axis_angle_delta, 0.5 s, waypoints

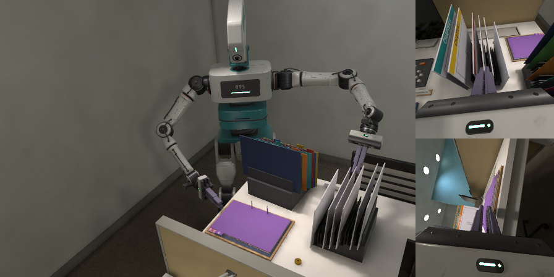R 573 -116 790, 80 60 -2, 2 -6 -100, 10. L 607 480 988, 64 -37 -67, -46 -88 5, 3. Base. Camera 1846 84 1891, -86 -15 -50, -11 99 -11

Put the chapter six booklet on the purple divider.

right position: 0.5 -7.8 11.4; rotation: -0.05 -0.97 0.22 24.9; gripper: 2.0
left position: -2.2 2.0 15.8; rotation: -0.63 -0.39 -0.67 0.2; gripper: 0.0
base: 0.0 0.0 0.0
